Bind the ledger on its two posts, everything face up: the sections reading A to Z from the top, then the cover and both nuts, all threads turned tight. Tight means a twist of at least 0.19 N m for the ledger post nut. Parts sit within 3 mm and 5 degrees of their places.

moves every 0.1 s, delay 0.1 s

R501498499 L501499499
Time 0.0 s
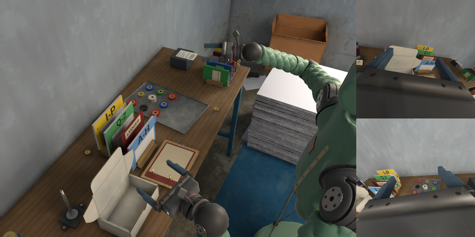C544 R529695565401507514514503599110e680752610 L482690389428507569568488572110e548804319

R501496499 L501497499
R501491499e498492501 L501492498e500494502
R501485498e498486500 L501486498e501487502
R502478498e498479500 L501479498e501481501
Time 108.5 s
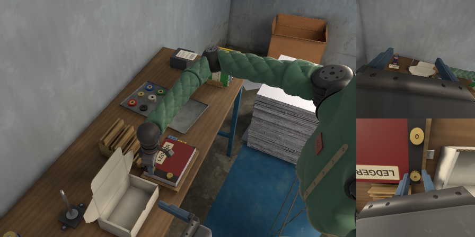C544 R473765450500600500493500400033e543698556 L483653329415507553552488585110e562766275

R501498501500451500500
R501498500500461500500
R501498500500480500500
R501499500500494500500
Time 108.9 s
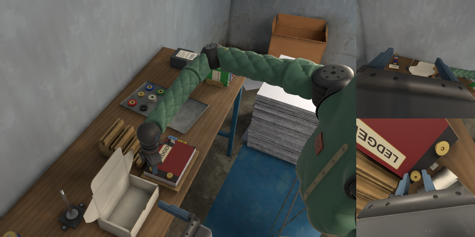C544 R473765451500600500551500414033e542694556 L483653329415507553552488585110e562766275

hold
hold
R501498501500501500467
hold
R501499500500500500500
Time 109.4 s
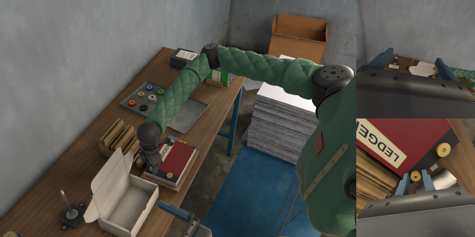C544 R473765451500600500552500415033e542694556 L483653329415507553552488585110e562766275

hold
R501499500500503500500
R501499500500520500500
R501499500500538500500
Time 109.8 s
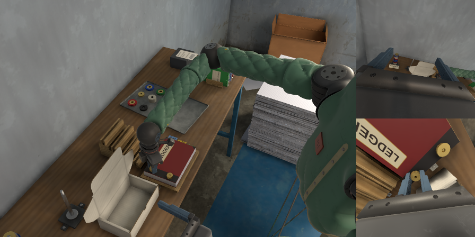C544 R473765451500600500551500414023e542694556 L483653329415507553552488585110e562766275

R501499500500548500500
R501499500500550501500
R501499500500549501500
R501499500500550500500
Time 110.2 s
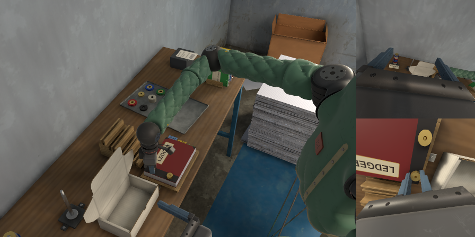C544 R473765451500600500484500401023e543699556 L483653329415507553552488585110e562766275

R501499500500550500500
R501499500500550500500e499508496
R501499501500550500500
R501499501500549500500
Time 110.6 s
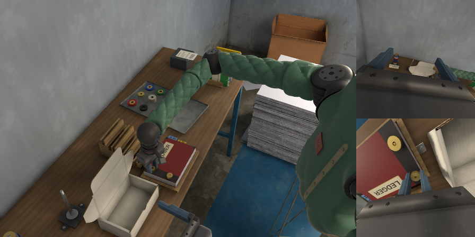C544 R473765451500600500428500431023e544701556 L483653329415507553552488585110e562766275

R501499501501549500500
R501499501501549500500
R501499500500549500500
R501499500500547501500
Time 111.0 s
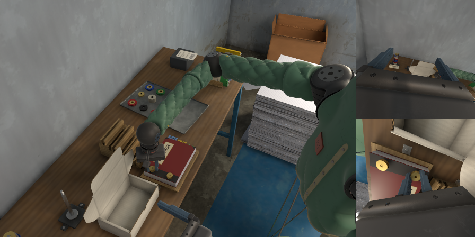C544 R473765450500600500400500494023e545705555 L483653329415507553552488585110e562766275

R501499501500530501500
R501499501500511500500
hold
hold
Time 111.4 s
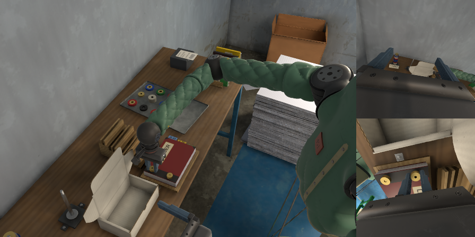C544 R473765451500600500407500538023e546708555 L483653329415507553552488585110e562766275

R501499501500499500510
hold
hold
hold
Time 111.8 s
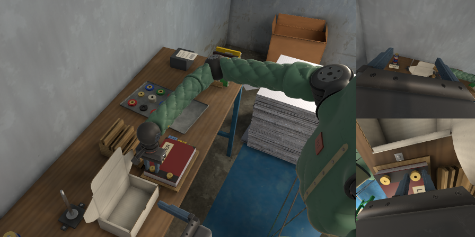C544 R473765451500600500407500538033e546708555 L483653329415507553552488585110e562766275

R501498499500497500500
R501498499500480500500
R501498500500462500500
R501499500500452500500
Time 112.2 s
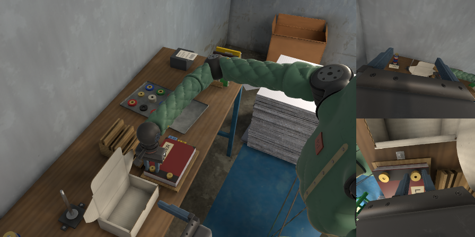C544 R473765451500600500402500520033e546708555 L483653329415507553552488585110e562766275

R502499500500450500500
R501498500500451500500
R501498501500450500500
R501499500500451500500
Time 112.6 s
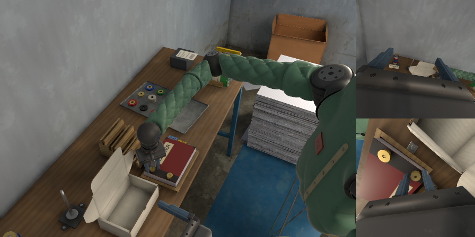C544 R473765451500600500413500451033e544704555 L483653329415507553552488585110e562766275

R501499500500451500500e494489499
R501499500500451499500
R501498501500450499500
R501498500500451500500
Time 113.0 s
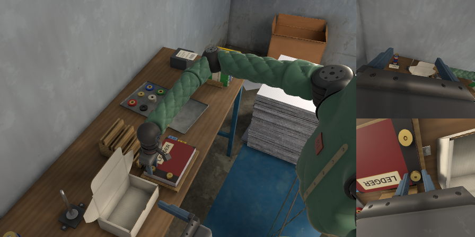C544 R473765451500600500467500406033e543699556 L483653329415507553552488585110e562766275

R501498500499451500500
R501499500499451500500
R501499501500453500500
R501499501500469500500
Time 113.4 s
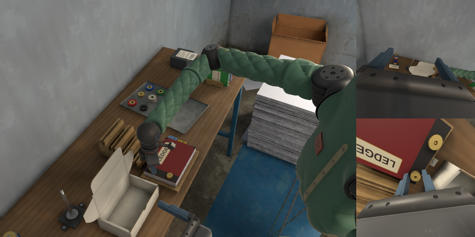C544 R473766451500600500536500407033e542696556 L483653329415507553552488585110e562766275

R501498500
hold
hold
R501499500500500500467
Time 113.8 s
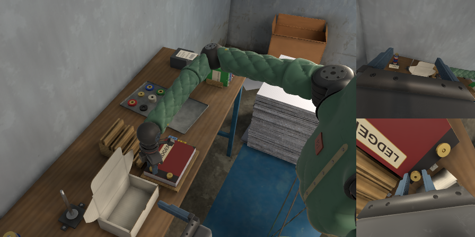C544 R473765451500600500553500415033e542695556 L483653329415507553552488585110e562766275

hold
hold
hold
R501498500500511500500
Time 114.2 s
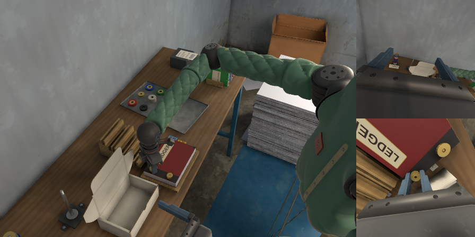C544 R473765451500600500553500415023e542695556 L483653329415507553552488585110e562766275

R501498500500530500500
R501499500501544500500
R501499501501548500500
R501499500500550501500e500509497
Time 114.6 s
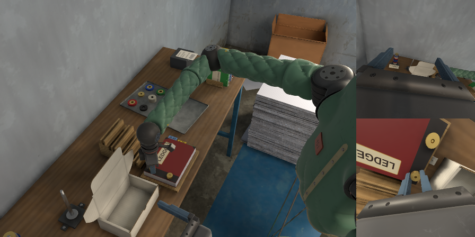C544 R473765451500600500510500400023e542696556 L483653329415507553552488585110e562766275

R501499500500549501500
R501499500500549500500
R501499500500549500500
R501499500500550500500
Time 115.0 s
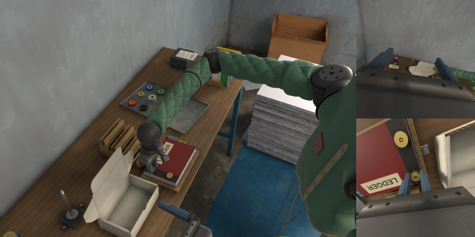C544 R473765451500600500442500418023e543700556 L483653329415507553552488585110e562766275

R501499500500550500500
R501499501501549500500
R501499501501550500500e499509496
R501499500500549500500
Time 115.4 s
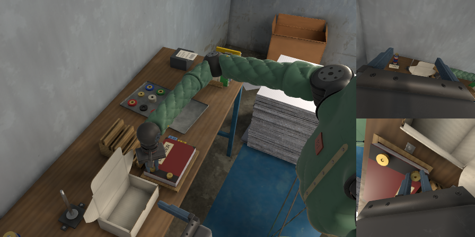C544 R473765451500600500403500477023e545704555 L483653329415507553552488585110e562766275

R501499500500549500500
R501499500500539500500
R501499500500520500500
hold
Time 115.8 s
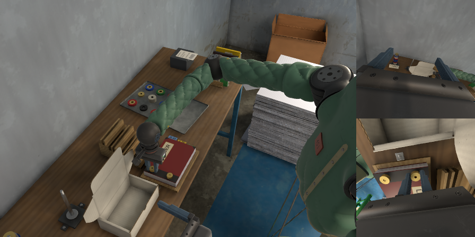C544 R473766451500600500407500538023e546708555 L483653329415507553552488585110e562766275

hold
R501499501500500500510
hold
hold
hold
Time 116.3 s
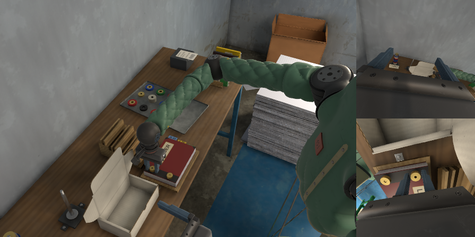C544 R473766451500600500408500538033e546708555 L483653329415507553552488585110e562766275

R501498500500496500500
R501498500500480500500
R501498500500462500500
R502499500500453500500
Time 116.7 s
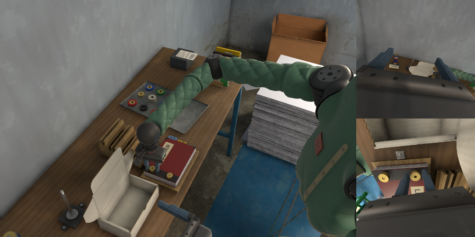C544 R473765451500600500401500512033e545707555 L483653329415507553552488585110e562766275

R502499500500450500500
R501498500500450500500
R501498500500451500500
R501498500500450500500
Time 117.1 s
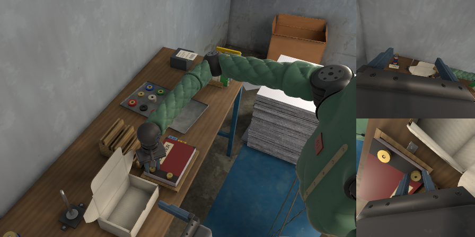C544 R473765451500600500418500443033e544703556 L483653329415507553552488585110e562766275

R501499500500451500500e494489498
R501499500500451499500
R501498501500450499500
R501499500499450500500
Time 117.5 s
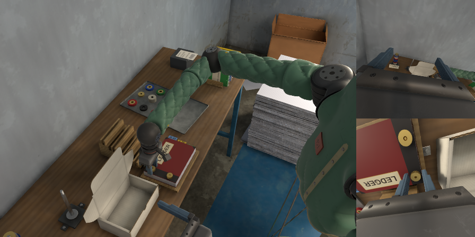C544 R473766451500600500475501403033e543698556 L483653329415507553552488585110e562766275

R501498500499450500500
R501498500500450500500
R501499500500454500500
R501499500500470500500
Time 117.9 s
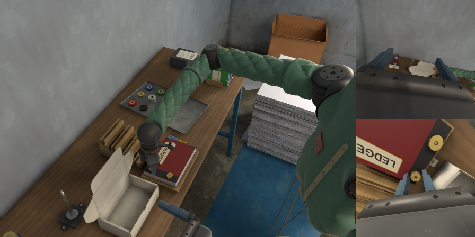C544 R473766450500600500544500410033e542695556 L483653329415507553552488585110e562766275

hold
hold
hold
R501499501500500500467
hold
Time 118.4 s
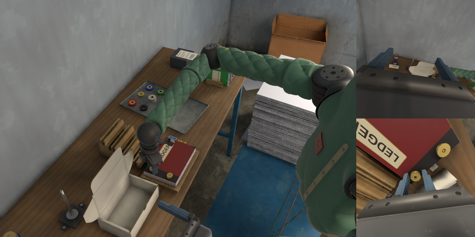C544 R473766451500600500553500415033e542694556 L483653329415507553552488585110e562766275

hold
R501498500
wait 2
R501498500500511500500
R501498500500530500500
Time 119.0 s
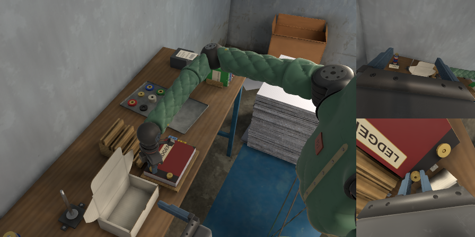C544 R473766451500600500553500415023e542694556 L483653329415507553552488585110e562766275

R501498500500544500500
R501498500500549500500
R501498500500550500500e499509496
R501498500500550500500
